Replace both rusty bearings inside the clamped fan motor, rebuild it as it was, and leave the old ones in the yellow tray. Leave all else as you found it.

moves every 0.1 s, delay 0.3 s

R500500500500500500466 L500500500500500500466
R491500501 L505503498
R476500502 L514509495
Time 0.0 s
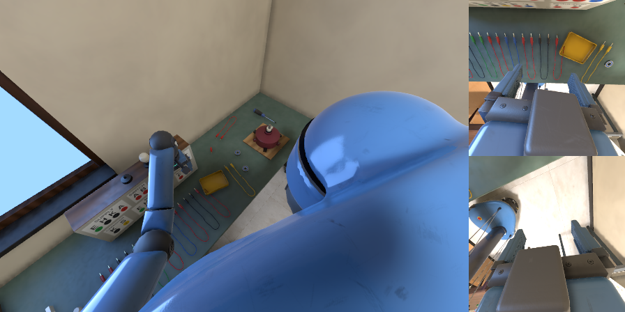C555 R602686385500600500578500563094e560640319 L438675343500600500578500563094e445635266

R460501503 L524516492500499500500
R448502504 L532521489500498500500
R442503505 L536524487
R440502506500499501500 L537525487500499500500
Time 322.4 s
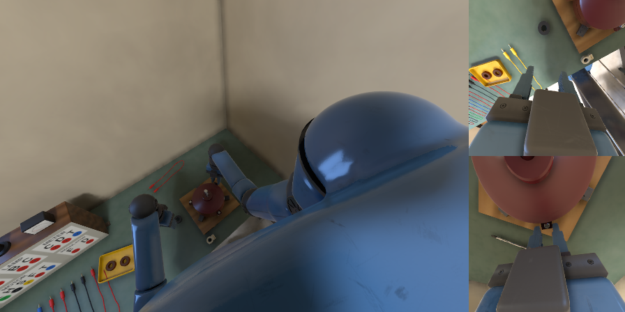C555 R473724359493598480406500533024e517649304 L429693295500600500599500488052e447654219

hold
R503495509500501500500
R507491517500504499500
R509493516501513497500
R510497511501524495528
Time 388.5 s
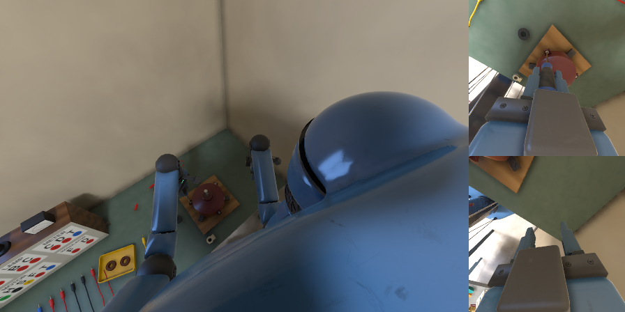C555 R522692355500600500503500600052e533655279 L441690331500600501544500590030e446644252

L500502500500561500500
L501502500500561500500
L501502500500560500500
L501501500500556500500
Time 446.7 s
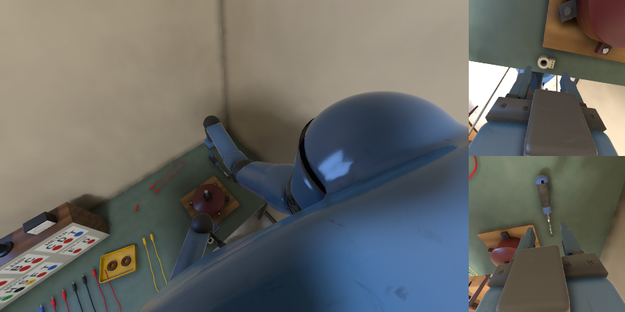C555 R472707396500600500576500565053e508637326 L470724288500600500576500565060e450655212

hold
L500513500
L500526500
L500531501
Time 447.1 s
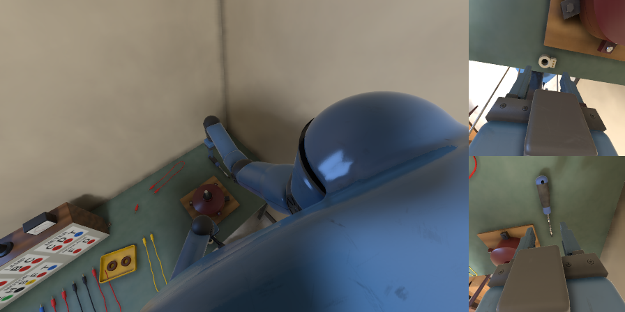C555 R472707396500600500576500565053e508637326 L470724287500600500576500565060e450655211

L500530501
L500523500
L500513500
L500505500
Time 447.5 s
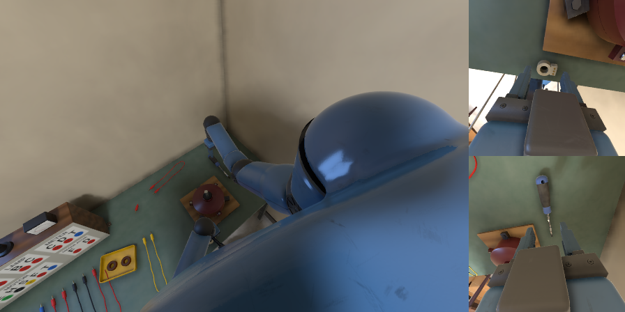C555 R472707396500600500576500565053e508637326 L470735288500600500576500565060e451655213

L500501500
hold
L500500500500500500479
hold
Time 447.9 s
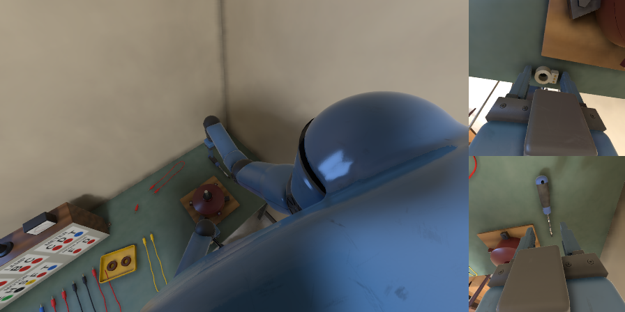C555 R472707396500600500576500565053e508637326 L470740288500600500576500565060e451655215

hold
hold
hold
hold
L500500499500500500495
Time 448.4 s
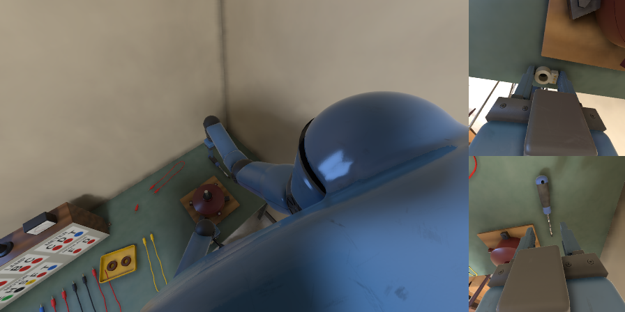C555 R472707396500600500576500565053e508637326 L470741288500600500576500565043e451655215

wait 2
L500487500
L500473502
L499466511
L498463521
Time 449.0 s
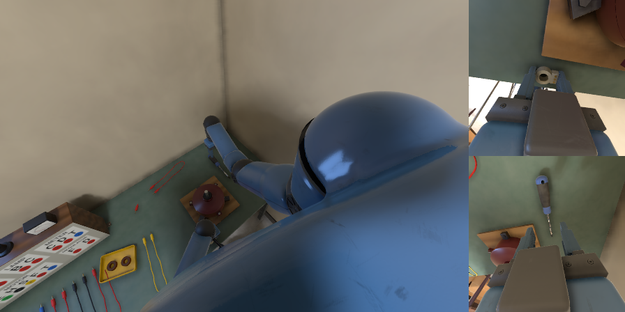C555 R472707396500600500576500565053e508637326 L470740288500600500576500565043e451655215

L497462530500500500500
L496463536
L496464538
L497463539
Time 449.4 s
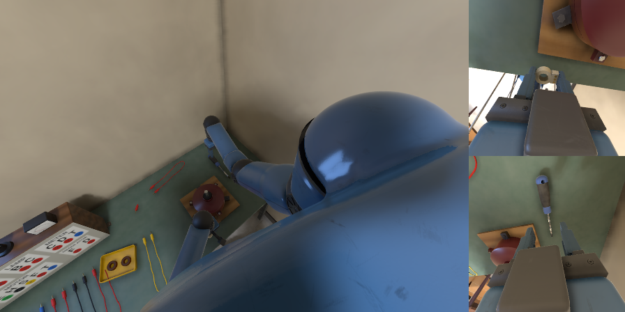C555 R472706396500600500576500565053e508637326 L469725294500600500576500565043e451655216

L497463538
L496463537
L496464538
L496467538
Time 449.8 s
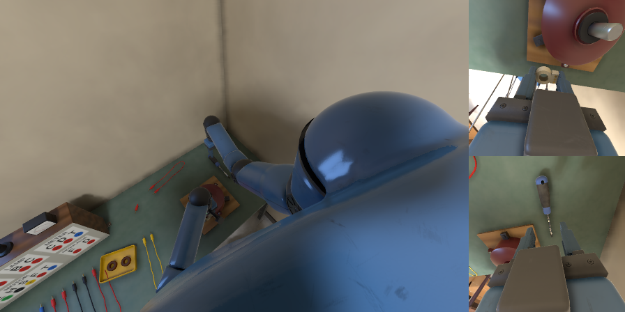C555 R472707396500600500576500565053e508637326 L468708311500600500576500565043e453653230

L497481537
L497498533
L498510522
L499515511
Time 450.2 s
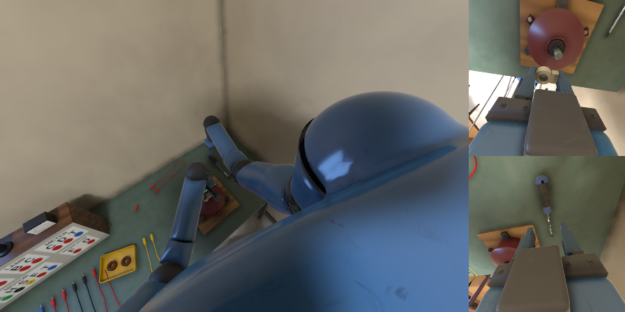C555 R472707396500600500576500565053e508637326 L466694328500600500576500565043e455647247

L500511503
hold
hold
hold
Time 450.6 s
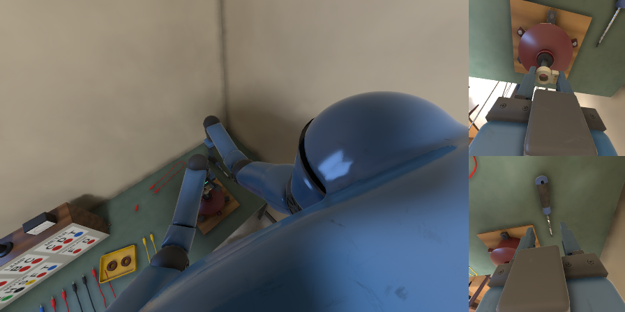C555 R472707396500600500576500565053e508637325 L465698336500600500576500565043e455641256

L500503500
L500506500
L500507500
L500508500
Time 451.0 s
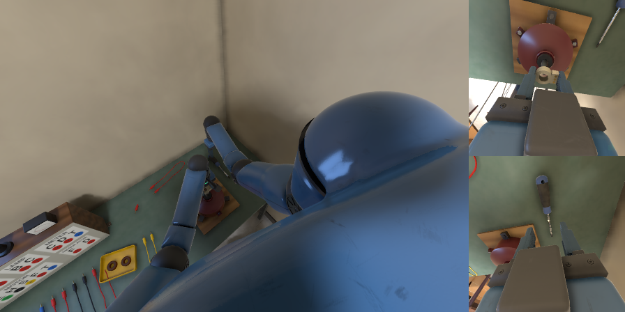C555 R472707396500600500576500565053e508637326 L465699336500600500576500565043e455641257

L500514500
L500520500
L500519500
L500515500
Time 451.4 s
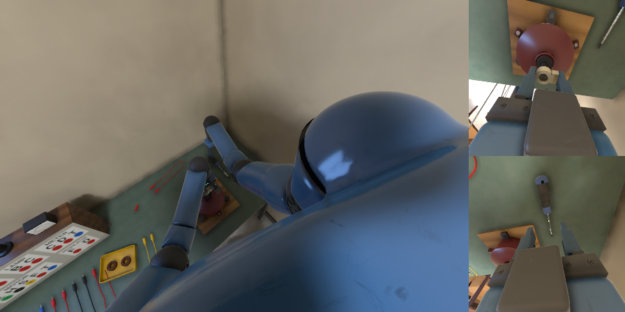C555 R472707396500600500576500565053e508637326 L465703336500600500576500565043e455641257

L500511500
L500508500
hold
hold
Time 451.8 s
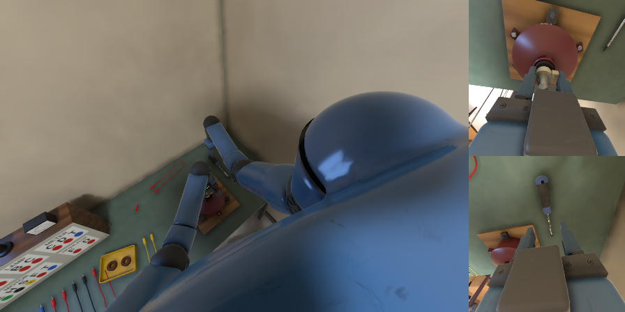C555 R472707396500600500576500565053e508637326 L465710336500600500576500565043e455641257

hold
L500501500500500500517
hold
hold
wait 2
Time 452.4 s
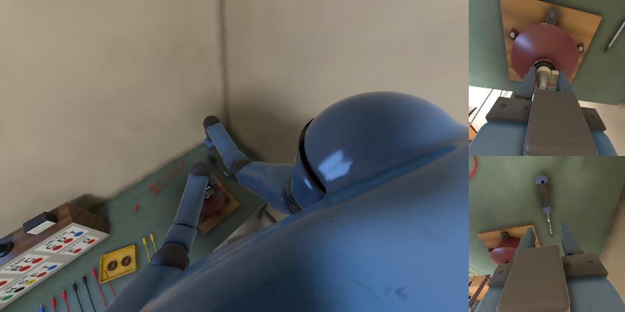C555 R472707396500600500576500565053e508637326 L465712336500600500576500565043e455641258

hold
L500498499
L500485499
L500471499
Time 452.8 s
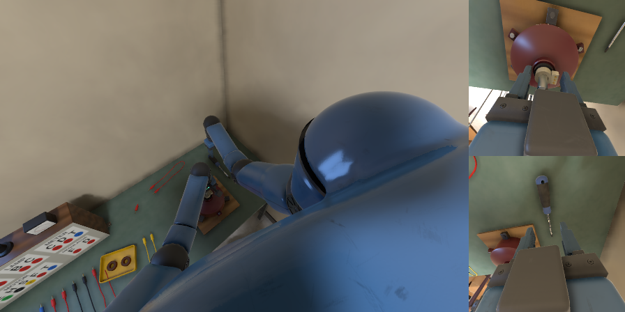C555 R472707396500600500576500565053e508637326 L465712336500600500576500565060e455641258

L499463497
L495464492500500500479
L486475476
L477487461
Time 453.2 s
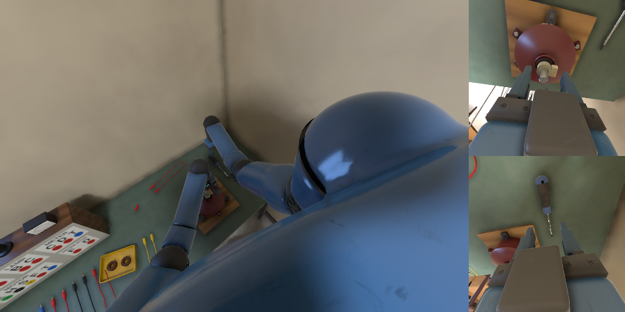C555 R472707396500600500576500565053e508637326 L465703336500600500576500565060e455641257

L471494452
L469496449
L469497448
L471497450
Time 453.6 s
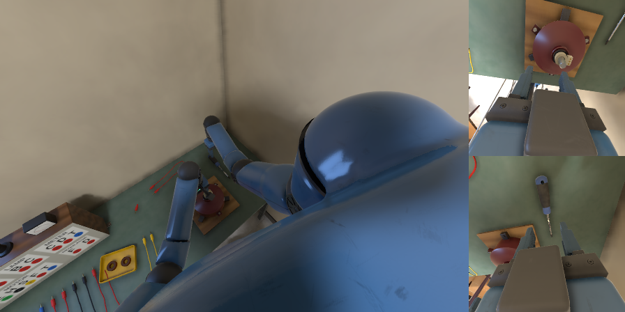C555 R472707396500600500576500565053e508637326 L458694324500600501576499565047e452647247

L476497458
L481498468
L489499482
hold
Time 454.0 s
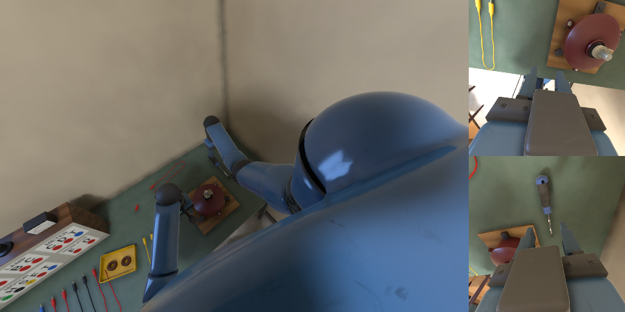C555 R472707396500600500576500565053e508637326 L445692303500600501576499565039e449653227

hold
hold
hold
L500500499
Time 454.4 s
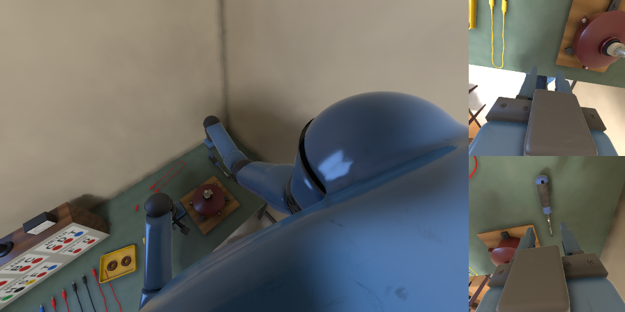C555 R472707396500600500576500565053e508637326 L441691296500600501576500565039e449655219

hold
hold
hold
hold
hold
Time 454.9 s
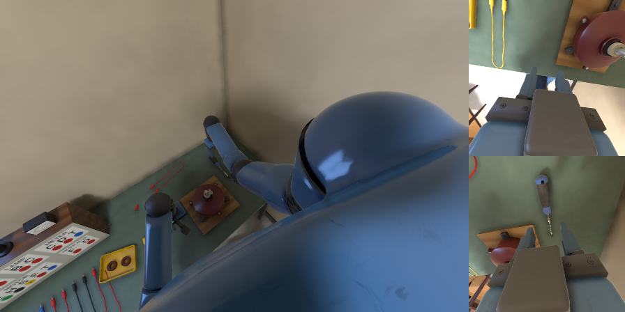C555 R472707396500600500576500565053e508637326 L441692296500600500576500565039e448655219

hold
hold
hold
hold
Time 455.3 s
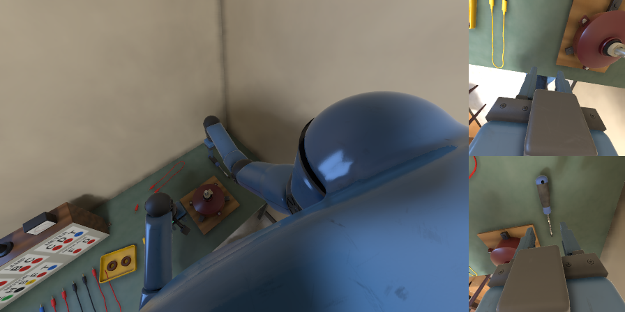C555 R472707396500600500576500565053e508637326 L441692296500600500576500565039e449655219

hold
hold
hold
hold
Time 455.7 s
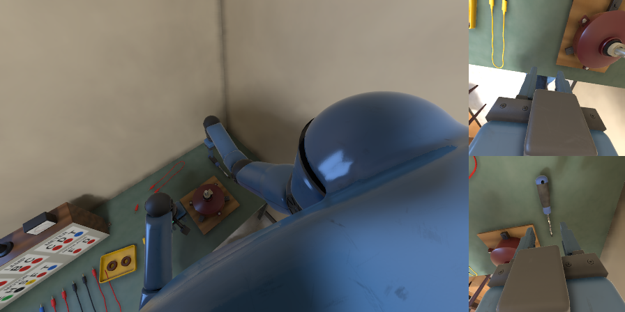C555 R472707396500600500576500565053e508637326 L441692296500600500576500565039e449655219

done
